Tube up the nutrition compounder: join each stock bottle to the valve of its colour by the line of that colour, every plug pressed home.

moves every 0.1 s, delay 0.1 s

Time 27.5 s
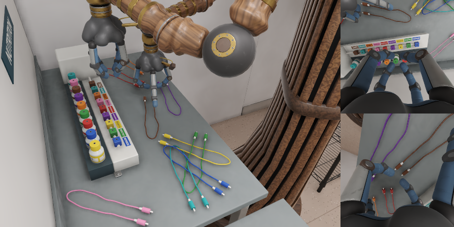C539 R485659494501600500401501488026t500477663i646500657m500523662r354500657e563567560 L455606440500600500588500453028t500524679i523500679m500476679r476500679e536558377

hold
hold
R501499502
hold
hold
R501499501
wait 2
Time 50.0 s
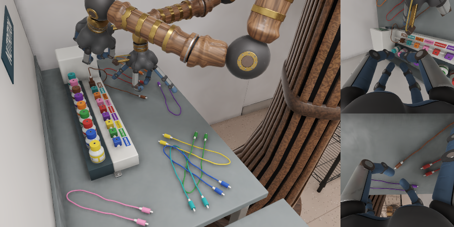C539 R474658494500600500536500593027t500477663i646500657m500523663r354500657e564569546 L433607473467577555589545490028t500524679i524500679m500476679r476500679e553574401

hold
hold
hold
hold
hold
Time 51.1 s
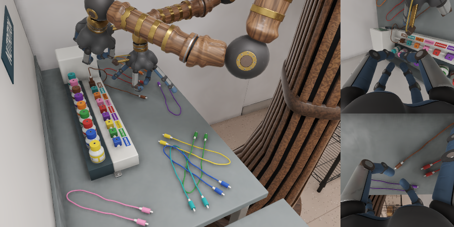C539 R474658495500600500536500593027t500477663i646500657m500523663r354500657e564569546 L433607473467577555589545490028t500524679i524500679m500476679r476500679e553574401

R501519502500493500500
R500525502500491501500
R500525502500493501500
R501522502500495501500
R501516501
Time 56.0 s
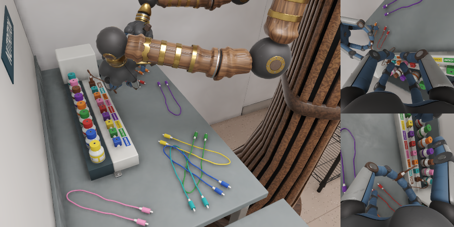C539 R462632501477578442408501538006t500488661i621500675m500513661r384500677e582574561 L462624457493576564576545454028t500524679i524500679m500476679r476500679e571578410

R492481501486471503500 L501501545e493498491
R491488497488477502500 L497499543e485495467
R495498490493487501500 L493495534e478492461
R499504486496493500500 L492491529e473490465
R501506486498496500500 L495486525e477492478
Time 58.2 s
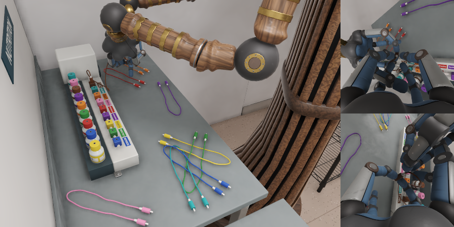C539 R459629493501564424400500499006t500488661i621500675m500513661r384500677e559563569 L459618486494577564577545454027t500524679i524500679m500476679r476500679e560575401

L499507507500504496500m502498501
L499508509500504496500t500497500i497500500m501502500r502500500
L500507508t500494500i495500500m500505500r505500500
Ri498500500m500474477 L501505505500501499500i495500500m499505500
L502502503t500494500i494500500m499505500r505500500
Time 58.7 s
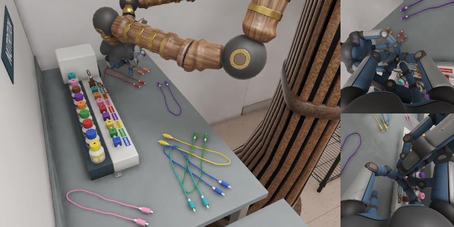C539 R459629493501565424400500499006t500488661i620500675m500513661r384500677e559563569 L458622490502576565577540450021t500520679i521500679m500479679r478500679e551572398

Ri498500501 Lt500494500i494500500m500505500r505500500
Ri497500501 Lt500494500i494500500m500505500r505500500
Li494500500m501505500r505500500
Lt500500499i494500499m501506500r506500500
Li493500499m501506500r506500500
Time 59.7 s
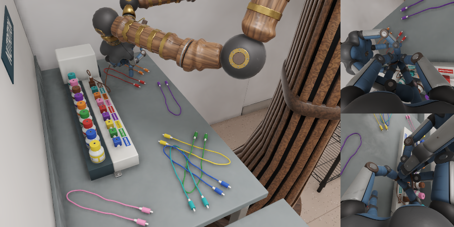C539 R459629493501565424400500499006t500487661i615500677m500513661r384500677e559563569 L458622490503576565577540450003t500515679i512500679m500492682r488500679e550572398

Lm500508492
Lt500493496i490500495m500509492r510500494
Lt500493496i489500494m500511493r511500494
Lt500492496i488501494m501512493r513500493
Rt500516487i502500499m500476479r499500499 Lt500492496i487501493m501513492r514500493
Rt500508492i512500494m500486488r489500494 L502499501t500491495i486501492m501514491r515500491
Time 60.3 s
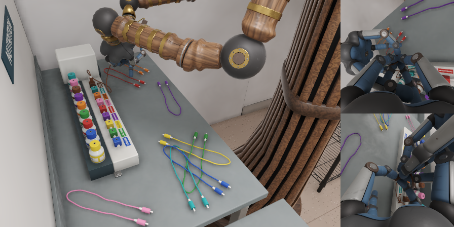C539 R459629493501565424400500499006t500487661i615500677m500513661r384500677e559563569 L458622490503576565577540450002t500513678i510499679m499492679r490500679e550572398

Rt500496499i522500487m500501498r477500486 Lt500490494i485501491m501516490r516501490
Rt500490502i522500487m500509502r480500488 Lt500489494i484501490m500517489r517501489
Rt500491502i516500489m500511503r484500489 Li482501490m500518489r518501489
Rt500493502i512500491m500510503r488500491 Lt500488493i481501489m500519488r519501488
Rt500498500i515500489m500504501 Lt500487492i480501487m500520486r520501487
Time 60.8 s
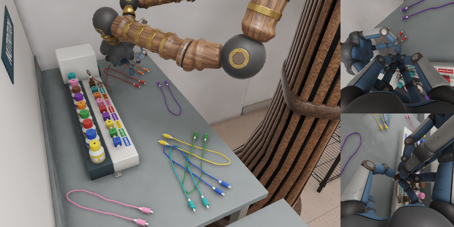C539 R459629494501565424400500499021t500479662i631500669m500520662r362500664e559563569 L458622490503577564577540449001t500513679i510499679m500492679r491499679e550572398

Ri515500488 Lt500486492i479501486m500521486r521501486
Rt500501500i515500488m500499500 Li478501486m500522485r523501486
Ri518500485 Lt500485491i477501485m500524484r524501485
L501501501501500500500t500484490i476501484m500525483r525501484
R502498500i519501484 Lt500483490i475501483m500526482r526501482
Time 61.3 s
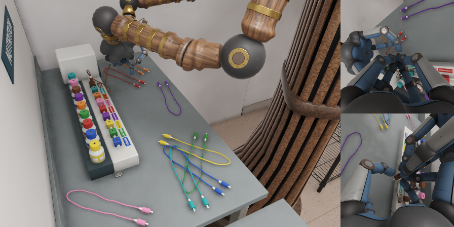C539 R459630494501565424400500499027t500477663i634500667m500523663r354500658e559563569 L458621490503577564577540449001t500513678i509499679m500492679r491499679e550572398

R502499503i519500484 Lt500482489i474501482m500527481r527501481
R501501508i520500482 Li473501481m500528480
R501502516499500501500i520500481 Lt500481488i472501480m500529479r529502479
R501502529501500500500i520500480
R502502541505500500500i516500482 L502501501
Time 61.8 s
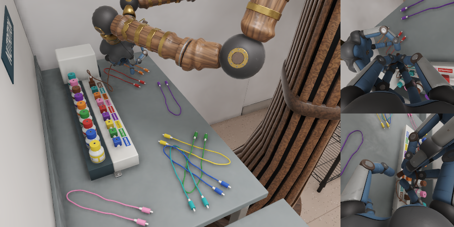C539 R459631497500566425400500499026t500477663i645500658m500523663r354500658e559563570 L458621490503577564577539449001t500513678i509499679m500492679r491498679e549571398

R501500552509500500500i510500488e500493521 Lt500482489i473501481m500528480r528502481
R502499552511500500500i494500507e499492522 Lt500486492i479501487m500522486r521502486
R501498544510500500500i491500510
R502499529508500500500i490500511
R502499514 Li479501486
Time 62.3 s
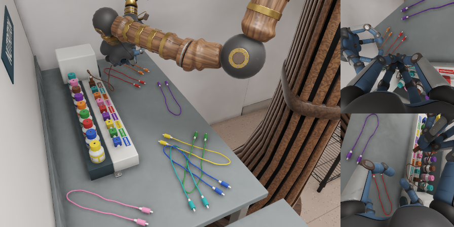C539 R459632522500576435400500500026t500477663i653500650m500523663r354500658e562561579 L458622491503576565577540450001t500513679i509499679m500492679r491498679e550572398

R501500504
hold
hold
hold
hold
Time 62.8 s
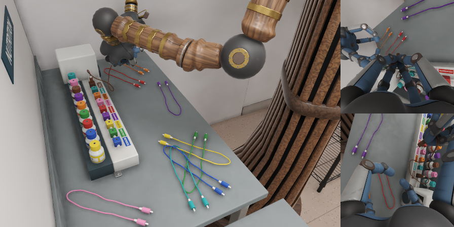C539 R459632526500579438400500500026t500477663i647500657m500523663r354500658e562560580 L458622491503576565577540450001t500513679i509499679m500492679r491498679e550572398

hold
hold
L502499499
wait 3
R498497507 L493497497497500500500
R495496514501502500500 L482495495492499500500
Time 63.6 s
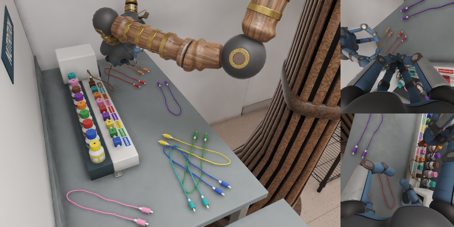C539 R459632526500579438400500500026t500477663i647500657m500523663r354500658e562560580 L458622491503576565577540450001t500513679i509499679m500492679r491498679e550572398

R495498518503508499500 L468493492487498500500
R497502517505515499500 L458492490483497501500
R502508511508524498500 L449490487479496501500t500484490i477501484m500524483r524502484e430460498
R509514502511533497500 L445490485477496501500t500482489i474501482m500527481r527502482e426453508
R513516494512538495500 L444494484478496502500t500480487i471501479m500530478r530502479e433453519
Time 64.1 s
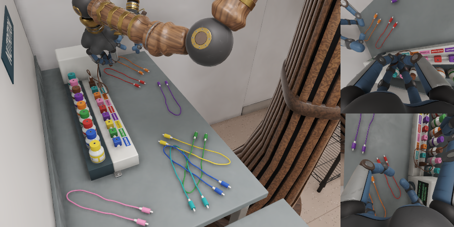C539 R456633534489583446402501522026t500477663i647500657m500523663r354500658e568564580 L439620485501591542579525444001t500513679i509499679m500492679r491498679e524558394

R514516490512539494500 L449501483480496502500e445458528
R513517490511539493500 L455508483483497501500e457464532
R512518490510538491500 L467512485488498501500e471475529
R511518491508538490500 L477514488492498502500e481483522
R512518491507537489500 L486513491495499502500e489490517
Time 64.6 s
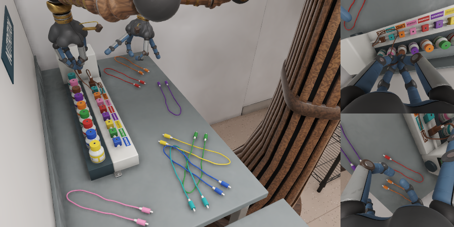C539 R462643532474594479441502581026t500477663i647500657m500523663r354500658e584574563 L413621476499599510582506443001t500513678i509499679m500492679r491498679e497538407

R512518492505537488500 L494508495
R511517492503537488500 L500505498t500483489i474501482m500527481r526502482
R511518493501538488500 Lt500484491i477501485m500524484r524502484
R511517493499537488500 Lt500486492i479501487m500522486r521502486
R508512495499528491500 Li479501486m500522485
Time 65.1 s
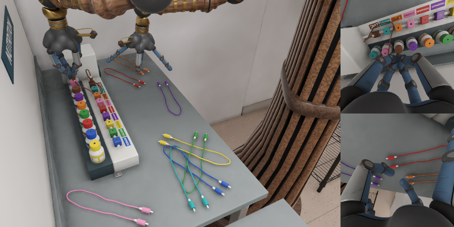C539 R468654528490599500509501600026t500477663i647500657m500523663r354500658e575572558 L408626473498600506582505444001t500513679i509499679m500492679r491498679e495536410

R506508497499518494500
R504503500499509497500
R502500500
hold
hold
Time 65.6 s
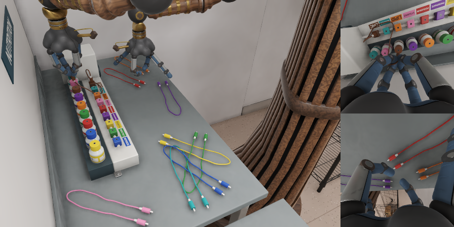C539 R470658526500600500540500592026t500477663i647500657m500523663r354500658e569571556 L408626473497600506582505444001t500513679i509499679m500492679r491498679e495536410

hold
R502503497 L501502501
R502508492500501500500 L501506501
R502514484500502500500 L502509501
R502519479500503500500 L502511501
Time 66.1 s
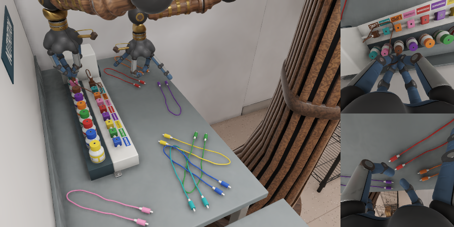C539 R470660525500600500540500592026t500477663i647500657m500523663r354500658e569570555 L408627473498600506582505444001t500513679i509499679m500492679r491498679e495536411

R503522479500503501500 L502511500
R502522482499502501500 L502509500
R502518489499501501500 L501507501
R500513497 L501507501
R497508503 L503508501t500485491i477501485m500523484r523502485
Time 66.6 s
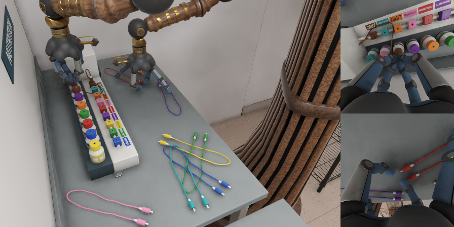C539 R471671515500600500544500590026t500477663i647500657m500523663r354500658e564569551 L408633473498600506582505444001t500513679i509499679m500492679r491498679e495537414

R494503506 L503511500t500483490i475501483m500526482r526502483
R491501507 L503512500t500481488i472501480m500529479r528502480
R490501508500500500500 L503512500i471502480m500530478r529502479
R491501508 Lt500481488
R493500506t500503500m500497500
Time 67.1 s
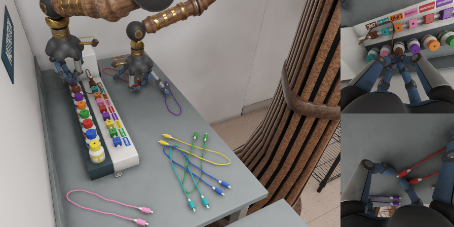C539 R467674517500600500544500590026t500477663i647500657m500523663r354500658e559566551 L407634473497600506582506444000t500512678i509498678m500492679r491498679e495537415

R496500503t500505500m500495500
Rt500505500 L505512500
R501500501t500504501m500496501
Rt500504500m500496500
Rt500504500m500495500
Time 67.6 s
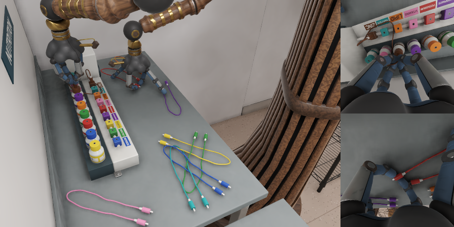C539 R465674519500600500544500590015t500483662i647500657m500518662r354500658e557565551 L408635473497600506582506444001t500513678i509499679m500492679r491498679e495537415

Rt500502500m500495500
Rt500506495i498500502m500490493r503500502
Rt500513489i494500505m500481483r506500505
Rt500519483i492500507m500474474r508500506
Rt500519485i492500506m500473476r508500506
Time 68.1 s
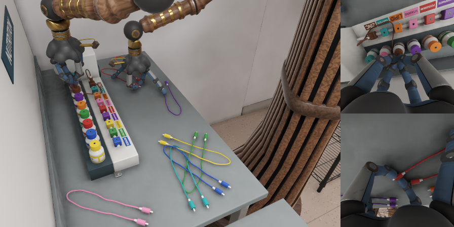C539 R465674519500600500544500590008t500486662i645500659m500514662r356500659e557565551 L408635473497600506582506444001t500513678i509499679m500492679r491498679e495537415

Ri492500506
Ri492500506r508500506
Ri492500506r508500506
hold
Ri492500506r508500506
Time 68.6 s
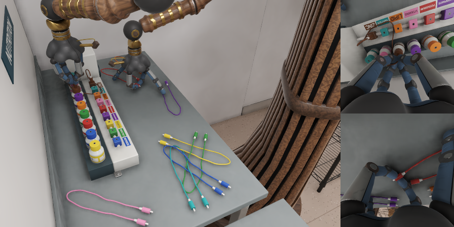C539 R465674519500600500544500590006t500488661i638500665m500513661r360500662e557565551 L408635473497600506582506444001t500513678i509499679m500492679r491498679e495537415

hold
hold
L503504500
R502501500 L502503500t500482488i473501480m500528479r527502480
R502500500 L502502500t500491493i486501489m499514488r514502489
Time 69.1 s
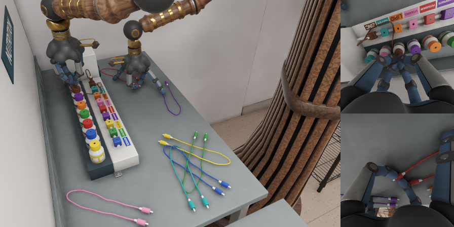C539 R465674519500600500544500590006t500488661i636500666m500513661r361500663e557565551 L408635473497600506582506444001t500513678i509499679m501492679r491498679e495537415

R502496500r508500506 L503501500t500504498i505501497m499494497r495502497
R502486500500498501500 L503499500t500511501i514501501m500484500r485502501
R502476500501493503500r508500505 L502493500t500512502i516502502m500482502r484502502
R502468500502484507500i498500502r508500505 L503484499m500483503r486501502
R502465500503475511500r508500505 L507477499501500500500t500502501i505500501m500494502r495500501
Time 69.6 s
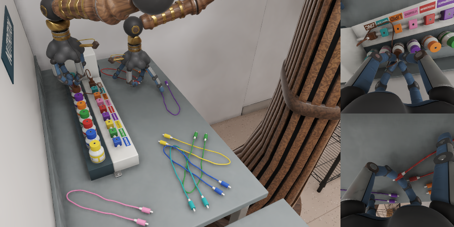C539 R464668519498600500540500592006t500488661i630500670m500513661r369500669e561567552 L408635473498600506582505444021t500522678i520500678m500481677r480500678e496538415

R503467501502468514500r508500505e535514508 L516474499504500500500m500500501r499500500
R502470501501464516500r508500504 L525476498506501500500t500499500i499500500m500502500r501500500e515511470
R501473501500464516500 L536483498509502501500e526520466
R500476500498467514500 L542490498512502501500r501500500e538528467
R500478501497469513500r503500501 L546494499514501501500e545532473
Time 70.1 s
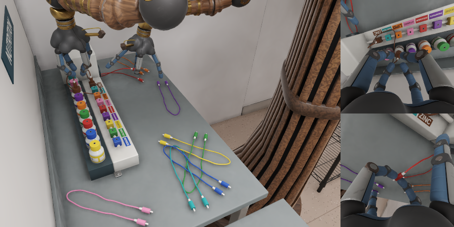C539 R464651519473596494482501598006t500488661i628500672m500513661r381500676e583576554 L418623473496599514582512443029t500524679i524500679m500476679r475500679e504544400

R499480503495471512500 L546496499513501500500
R499481503494473510500 L545497500513502500500
R499481503493474509500 L544498501513502500500
R500484503493477507500 L539498501511502500500
R500486503494481506500 L533498501509502500500e538518499
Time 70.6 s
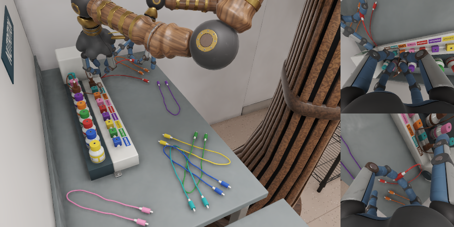C539 R463640518464588467434501575006t500488661i628500672m500513661r384500677e592578552 L441620473494592538580528446028t500524679i524500679m500476679r476500679e533562389

R499488502494483504500 L529499501508501500500e533514501
R500489501494484503500 L527500500507501500500
R499488502494484504500 L527500500507501500500e535516515
R500488501493483504500 L527499501507501500500e536516520
R500486501491478503500 L527500509508502500500e529510511
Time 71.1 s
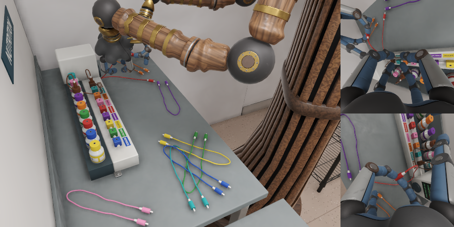C539 R462633518471580447413500549006t500488661i628500672m500513661r384500677e587576561 L456619473493585552578537450028t500524679i524500679m500476679r476500679e555572392

R498482500488471503500 L527503517509502501500e521502494
R496485497488472503500 L518506524508501500500e509500494
R497493492491479502500 L503508530505501500500
R499500487493485501500 L493508536
R500505486496492500500 L491503537
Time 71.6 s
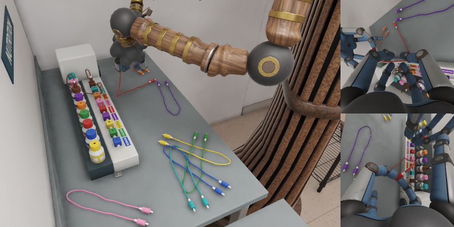C539 R461626516495567426400500507006t500488661i628500672m500513661r384500677e569566575 L465621484493577563577545454028t500524679i524500679m500476679r476500679e565575395

R502509486 L492496535501500500500e472495506
R503507489500500500500 L496490529e474493498
R502503494 L499486521e481494498
L501488513
L501494506m502500500
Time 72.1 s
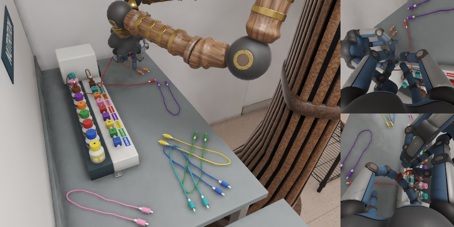C539 R461629510501564423400500499006t500488662i628500672m500513661r384500677e563564574 L461619501494577564577545454028t500524679i524500679m499476679r476500679e554573399

L501498502
hold
hold
hold
Lm502499501
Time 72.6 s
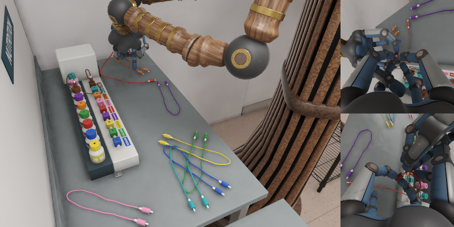C539 R461629510501564423400500499006t500488662i628500672m500513661r384500677e563564574 L461618502494576564577545454027t500524679i524500679m500477678r476500679e553573399

hold
Lm502498501
hold
L500501502499502498500
L499503505498503496500
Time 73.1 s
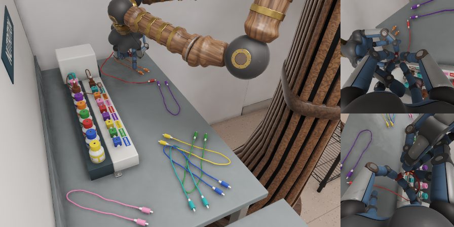C539 R461629510501564423400500499006t500488662i628500672m500513661r384500677e563564574 L461618502494576564576545454027t500524679i524500679m500477679r476500679e553573399

L498506508498504495500
L498508509498505495500t500497500i497500500m500502500r502500500
L499506508498504497500t500495500i495500500m499505500r505500500
L501504506499502498500t500495500i495500500
Lt500494500i495500500m500505500r505500500
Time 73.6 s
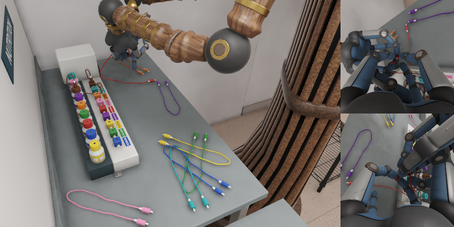C539 R461629510501564423400500499006t500488662i627500672m500513661r384500677e563564574 L460621506505579561576537447023t500521679i522500679m500479679r478500679e540568399

Lt500494500i495500500m500505500r505500500
Lt500494500i494500500m501505500r505500500
L501500500t500494500i494500500m501505500r505500500
Lt500499500i494500500m501505500r506500500
Lt500500499i494500499m500505500r506500500
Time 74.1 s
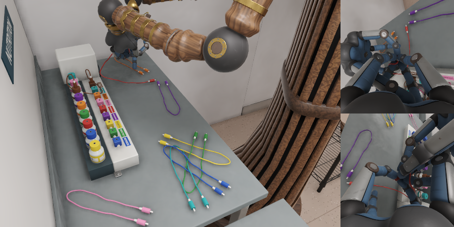C539 R461629510500564423400500499006t500488662i628500672m500513661r384500677e563564574 L460622507506579561576536446008t500513680i514500679m500486679r485500679e539568399

Li498500499m500506500r506500500
Lm500507500r503500499
Lm500508501
Lt500493497i489499495m500510494r511499494
Lm500509492
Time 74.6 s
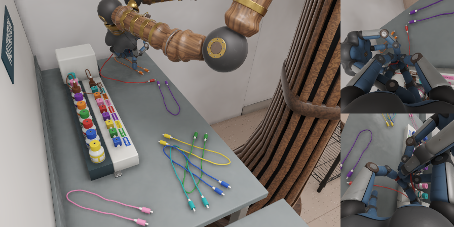C539 R461629510501564423400500499006t500487662i628500672m500513661r384500677e564564574 L460621507505579561576536446004t500515679i513501680m500491682r488501680e539568399

hold
Lt500492496i490500495m501510493r511500494
Li488501494m501511493r513501493
Lt500491495i487501493m501512493r514501492
Rt500517486i502500498m500475478r499500499 Li486501492m501513492r515501492
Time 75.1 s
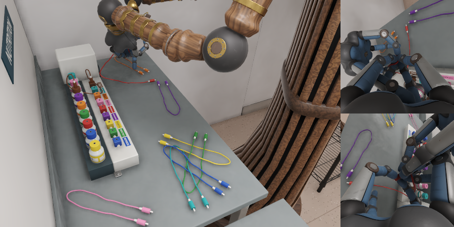C539 R461629510501564423400500499006t500487662i628500672m500513661r384500677e563564574 L460621507506579561576536446002t500513679i510499679m499492679r490499679e539568399

Rt500508492i505500496m500485488r488500494 L502499500t500490494i485501491m501514491r516501491
Rt500496499i514500490m500501498r483500491 Lt500489494i484501490m501516490r517501490
Rt500490501i514500490m500509502r477500486 Lt500488493i483501489m501517489r518501489
Rt500490501m500511502 L501500500i482501489m501518489r519501488
Ri510500492m500511503r486500489 Lt500487492i481501488m501519488r520501487
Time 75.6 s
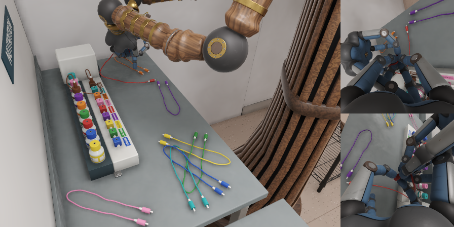C539 R461629510501564424400500499013t500483661i632500669m500515661r368500668e563564574 L460621507506579561576536446001t500513679i510499679m499492679r490499679e539568399

Rt500498500i511499491m500504501 Lt500486492i480501487m501520487r522501487
Rt500501500i512499490 Lt500485491i479501486m501521486r523501486
Ri513499489m500498500 Li477501486m501522486r524501485
Ri514499487 Lt500484490i476501484m501523484r525500483
Ri515499486 Lt500483490m501524484r526500483
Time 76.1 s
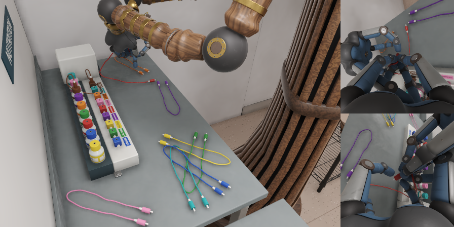C539 R461629510501565424400500499027t500477663i634500668m500524663r354500658e563564574 L460621507505579561576536446001t500513679i509499679m499492679r491500679e539568399

R502499500i516499485 Lt500482489i475502483m501525483r527500482
R502500503i517499484 Li474502482m501526482r528500481
R502503508i518499483 Lt500481488i472502481m501527481r529500480
R501504516500499501500i518499482 Lt500480487i471502480m501528479r530500479
R501503528502499501500i516500483
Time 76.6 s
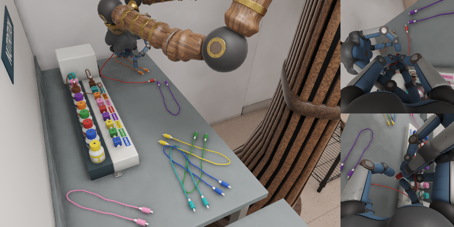C539 R461630511501565424400500499026t500477663i639500663m500522663r354500658e563564574 L460621507505579561576536446001t500512679i509498679m499492679r491500679e538568399

R501502541506500500500i510500488 Lt500484490i476502484m501523484r525500483
R501501551510501500500i503501496e498491521 Lt500485491i479502486m501521486r522500485
R501499552511500500500i498501502
R501498544510500500500i497501503
R502498528508500499500i499500501
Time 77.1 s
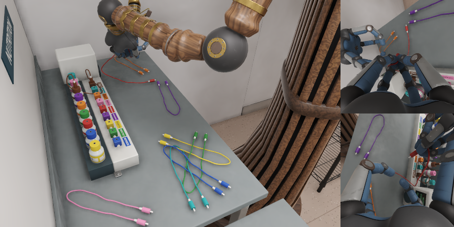C539 R461632534500574433400499499026t500477663i647500656m500522663r354500658e564561582 L460621507506579561576536446001t500513679i509498679m499492679r491499679e539568399

R501499513i502500498
R501499503i502500498
hold
hold
hold
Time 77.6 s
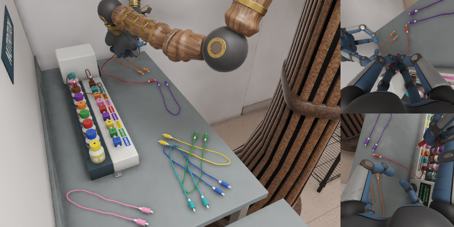C539 R461632542500579438400500499026t500477663i644500659m500522663r354500657e564560585 L460621507506579561576536446001t500513679i509498679m499492679r490499679e539568399

hold
R501499500
hold
hold
hold
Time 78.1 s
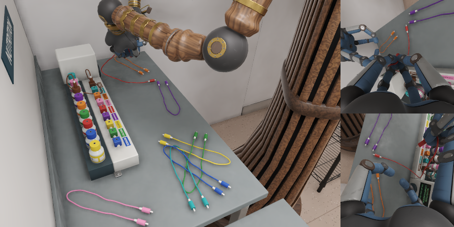C539 R461632542501579438400500499026t500477663i644500659m500522663r354500657e564560585 L460621507506579561576536446001t500513679i509498679m499492679r490499679e539568399

hold
hold
R499498507 L500500491498504502500
R496496513501502500500 L498501479494510504500
R498497515505508500500 L494502463489517506500
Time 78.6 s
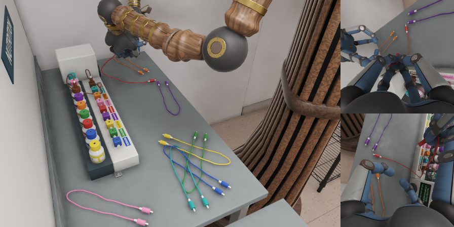C539 R461632543501579438400500499026t500477663i644500659m500522663r354500657e564559585 L460622506506580560574537444001t500513679i509498679m499492679r490499679e538567398

R504501511509516499500 L492504450485524509500t500484490i477502485m501522485r524501484e466475475
R514506499513526497500 L492505442483527510500e465471472
R522509487515532496500 L492505440481528510500t500482489i474502482m501526482r528500481e468469474
R526512479516536493500 L487506444481529510500t500480487i471502479m501529479r530500478e467468481
R527514476517539490500 L479510449481529510500e465468488
